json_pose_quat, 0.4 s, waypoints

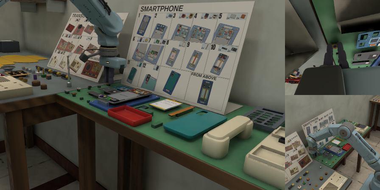R 650 95 22, 0 0 -100, 0 -100 0, 12. Camera 104 -597 222, 70 66 -28, 69 -72 4
{"arm": {"position": [0.650, 0.095, 0.022], "rotation": [0.002, -1.000, -0.001, 0.001], "gripper": 0.012}}

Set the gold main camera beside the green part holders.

{"arm": {"position": [0.651, 0.094, 0.022], "rotation": [0.002, -1.000, -0.001, 0.000], "gripper": 0.022}}
